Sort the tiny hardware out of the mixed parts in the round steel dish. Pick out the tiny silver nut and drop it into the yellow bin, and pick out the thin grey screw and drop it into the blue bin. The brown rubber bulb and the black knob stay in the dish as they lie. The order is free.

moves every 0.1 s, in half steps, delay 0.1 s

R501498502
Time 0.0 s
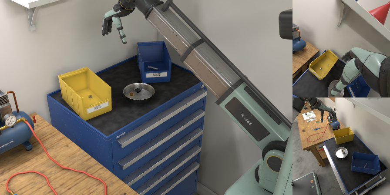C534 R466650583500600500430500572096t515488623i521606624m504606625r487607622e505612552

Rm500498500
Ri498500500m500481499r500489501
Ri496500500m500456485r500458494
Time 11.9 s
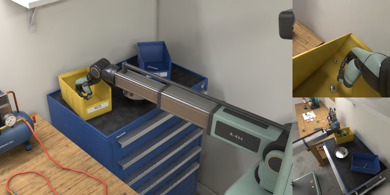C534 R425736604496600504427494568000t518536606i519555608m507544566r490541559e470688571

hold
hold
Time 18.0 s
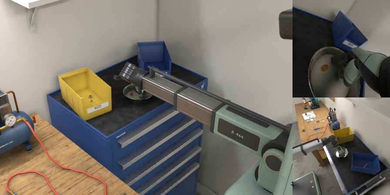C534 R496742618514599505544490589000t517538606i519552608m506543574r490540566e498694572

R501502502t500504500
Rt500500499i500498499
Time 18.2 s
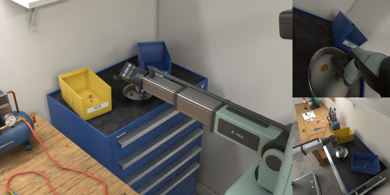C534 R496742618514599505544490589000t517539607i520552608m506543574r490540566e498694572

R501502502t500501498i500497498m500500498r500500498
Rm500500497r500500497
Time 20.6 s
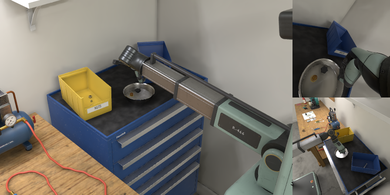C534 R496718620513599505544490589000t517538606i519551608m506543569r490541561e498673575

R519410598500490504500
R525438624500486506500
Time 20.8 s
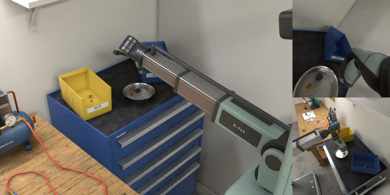C534 R497710627513599505542490590000t517538606i519551608m506543569r490541561e500666581

R527464640499484509500
R528484648499484509500
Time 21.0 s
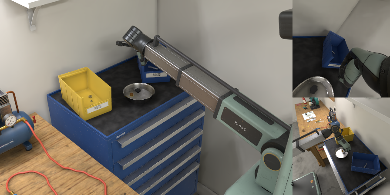C534 R499706638510599505538491592000t517538606i519551608m506543569r490541561e503662590

R529496650499484509500
R529510650501484508500
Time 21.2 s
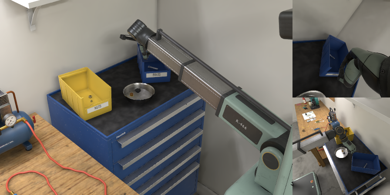C534 R501705651508600505534493594000t517538606i519551608m506543569r490541561e506661602

R528526644502484510500
R525548626501486508500
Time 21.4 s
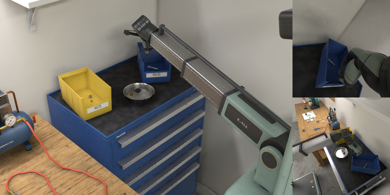C534 R503707663505600505530494595000t517538606i519551608m506543569r490541561e510662613

R520568602500488506500
R513588570
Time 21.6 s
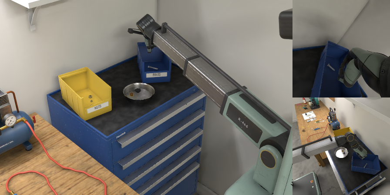C534 R505711672503600505527494596000t517538606i519551608m506543569r490541561e513666621

R508600546
R505604524
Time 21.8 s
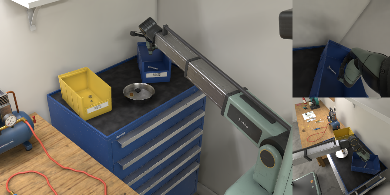C534 R506720677502600505525495597000t517538606i519551608m506543569r490541561e514673626

R503600512
R502584504
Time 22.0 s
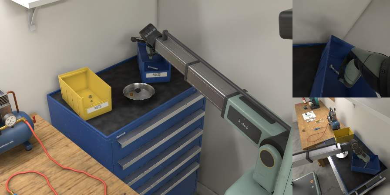C534 R506728678502600505525495597000t517538606i519551608m506543569r490541561e515681627

R501558502
R500532500
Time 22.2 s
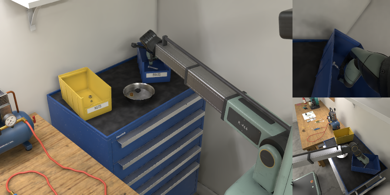C534 R506734679502600505525494597000t517538606i519551608m506543569r490541561e515686627

hold
R500504500
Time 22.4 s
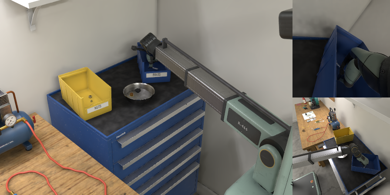C534 R506736679502600505525494597000t517538606i519551608m506543569r490541561e515687627

hold
hold
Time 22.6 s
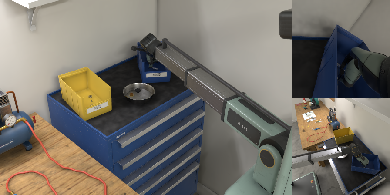C534 R506736679502600505525494597000t517538606i519551608m506543569r490541561e515688627

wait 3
R499498498
hold
hold
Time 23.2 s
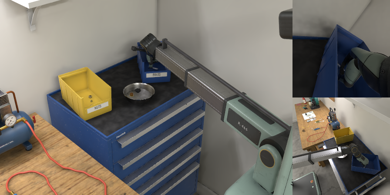C534 R506736678502600505525494597000t517538606i519551608m506543569r490541561e515688627

Rt500501500i500499500
R500496500t500501500i500499500
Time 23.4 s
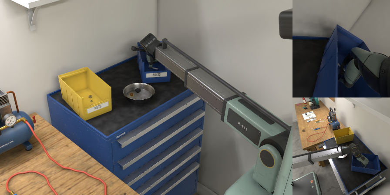C534 R506736678502600505525494597000t517538606i519551608m506543569r490541561e515688627

Rt500499500i500501500
R500492500t500497500i499505500m500500502r500500502
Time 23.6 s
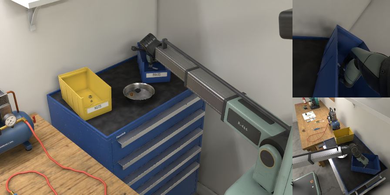C534 R506736678502600505525494597000t517538606i519552608m506543569r490541561e515687627

R500486500t500494501i499509500r500499503
R500474500t500491500i499511500m500500502r500499504
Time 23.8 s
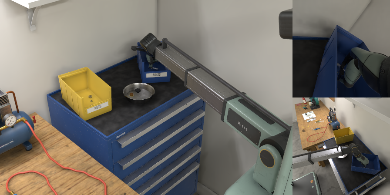C534 R506735678502600505525494597002t517534607i518558608m506543571r490540563e515687627

R500448500t500490500i499511500m500500502
R502422499t500492501i499508500m500500502r500500502
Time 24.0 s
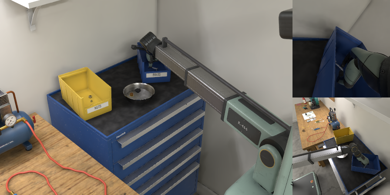C534 R506732678502600505525494597009t517529606i518563608m506543571r490540565e515684627

R502396499t500496500m500500503
R504382498t500499500
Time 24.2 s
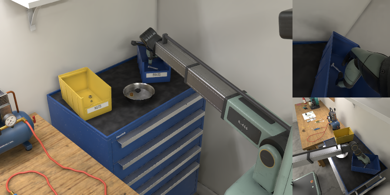C534 R506725678502600505525494597015t517525607i517567608m506543573r490540566e515678626

R505374491t500501499
R508376484
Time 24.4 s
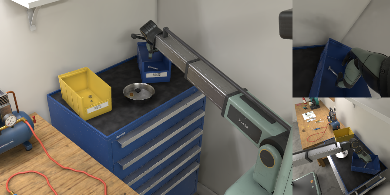C534 R507714678502600505525494597015t517526606i517568608m506543574r490540566e515668626

R516390470
R519406462
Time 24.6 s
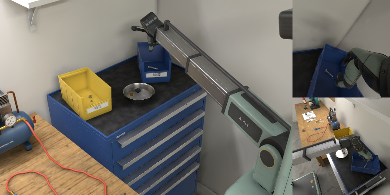C534 R508705676502600505525494597014t517526606i517568608m506543574r490540566e516660625

R519430462
R514454471
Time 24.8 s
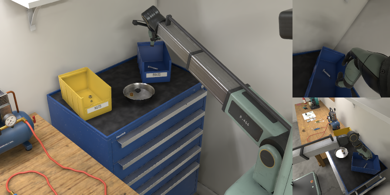C534 R509698673502600506525494597014t517526606i517568608m506543574r490540566e517654621

R508474484
hold
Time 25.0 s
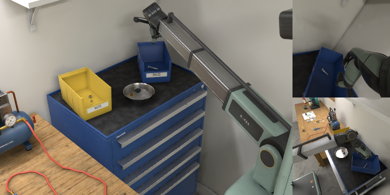C534 R510695671502600505525494597014t517526606i517568608m506543574r490540566e518652619

hold
hold
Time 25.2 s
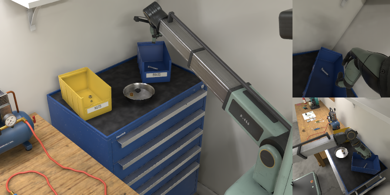C534 R510695671502600505525494597014t517526606i517568608m506543574r490540566e518651619

hold
hold
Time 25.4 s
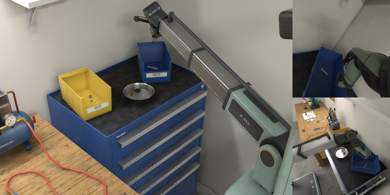C534 R510695671502600505525494597014t517526606i517568608m506543574r490540566e518651619

hold
hold
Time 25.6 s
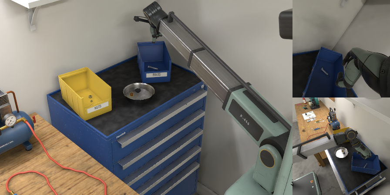C534 R510695671502600505525494597014t517526606i517568608m506543574r490540566e518651619

hold
hold
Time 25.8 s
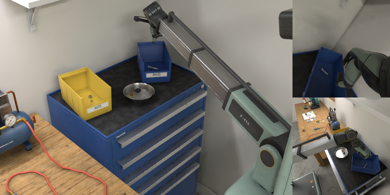C534 R510695671502600505525494597014t517526606i517568608m506543574r490540566e518651619

hold
hold
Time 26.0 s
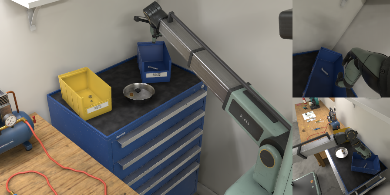C534 R510695671502600505525494597014t517526606i517568608m506543574r490540566e518651619

done
